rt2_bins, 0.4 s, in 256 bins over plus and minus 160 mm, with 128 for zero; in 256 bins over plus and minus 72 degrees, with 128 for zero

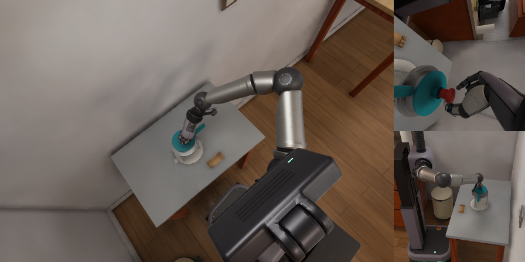R 467 -51 229, 47 34 -82, -60 80 -1, 24, tips 12 14 104, 12 64 105, 6 38 53, -9 35 48. Base. Camera 139 55 1113, 31 -17 -93, -72 -69 -11

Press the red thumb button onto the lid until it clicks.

0 113 117 170 128 128 128 134 128 126 128 128 130 128 128 128 132 128 127 131 128 128 128
